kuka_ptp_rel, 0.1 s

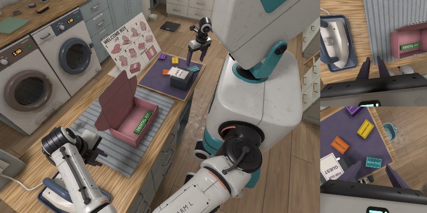R joints 117 104 -118 125 -103 88 -117, 315 -469 82, 10 -8 -99, -64 -76 0, 95. L joints 92 63 -88 91 102 -89 25, 479 327 142, -1 -21 -98, -7 -98 21, 26. Torso joints 368. Base. Camera 159 460 791, 25 -56 -79, -92 -38 -2

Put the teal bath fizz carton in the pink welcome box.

R: PTP_REL {A1 -0.11, A2 0.05, A3 -0.07, A4 0.00, A5 -0.10, A6 -0.14, A7 -0.03}
